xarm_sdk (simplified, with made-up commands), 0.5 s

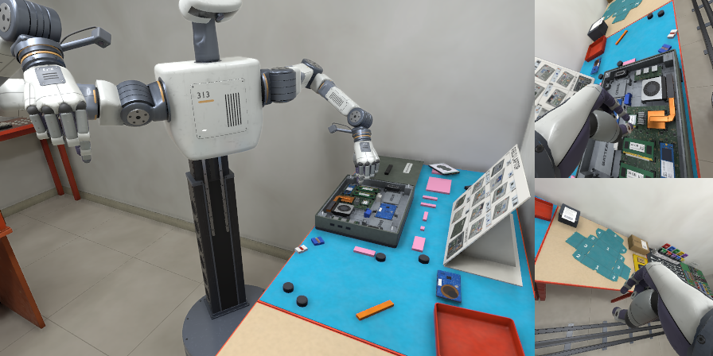R 460 -340 453, 0 0 -100, 98 18 0, 15, tips 15 25 125, 15 68 125, 6 43 74, -10 41 66, -22 39 60. L 212 454 108, 0 -1 -100, -92 40 0, 0, tips 15 -37 125, 16 -56 126, 6 -44 74, -10 -41 66, -22 -39 60. Base. Camera 1072 -279 628, -83 37 -41, 42 91 -5
right.set_servo_cartesian([459.9, -340.4, 452.8, 180.0, 0.0, 100.2])
right.set_gripper_position(135)
right.move_thumb(14.6, 25.3, 124.7)
right.move_index(15.4, 68.0, 125.3)
right.move_middle(6.3, 43.1, 74.3)
right.move_ring(-9.8, 40.5, 66.3)
right.move_little(-21.6, 39.0, 60.0)
left.set_servo_cartesian([211.9, 453.8, 108.0, -179.9, -0.6, -113.5])
left.set_gripper_position(0)
left.move_thumb(15.3, -36.9, 124.9)
left.move_index(16.4, -55.8, 125.8)
left.move_middle(6.3, -43.6, 73.9)
left.move_ring(-10.1, -40.7, 65.9)
left.move_little(-21.6, -39.1, 59.6)
base.move(0.0, 0.0, 0.0)

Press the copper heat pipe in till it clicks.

right.set_servo_cartesian([460.2, -340.0, 453.5, 180.0, 0.0, 100.3])
right.move_thumb(14.7, 25.8, 124.8)
right.move_index(15.0, 67.7, 125.5)
right.move_middle(6.3, 43.2, 74.5)
right.move_ring(-9.8, 40.6, 66.5)
right.move_little(-21.4, 39.0, 59.5)
left.set_servo_cartesian([201.5, 428.3, 89.5, -180.0, -0.2, -119.1])
left.move_index(16.4, -56.0, 125.9)
left.move_middle(6.3, -43.7, 73.7)
left.move_little(-20.9, -39.2, 59.2)
